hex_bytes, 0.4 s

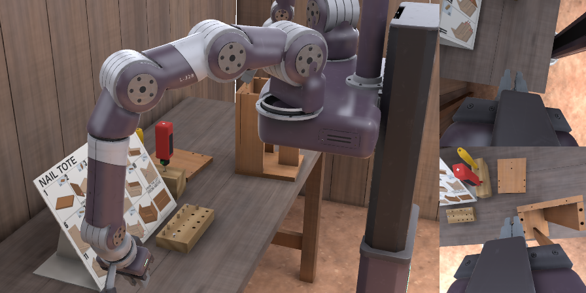R 82 569 1711, -41 90 13, 30 0 95, 6. L -166 774 1017, 18 85 49, 93 1 -36, 13. Base. Camera 1663, 0 42 91, 100 0 0

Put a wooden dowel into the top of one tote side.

7768C78C28117FE7FDFEC805800801800800800DDC800800800
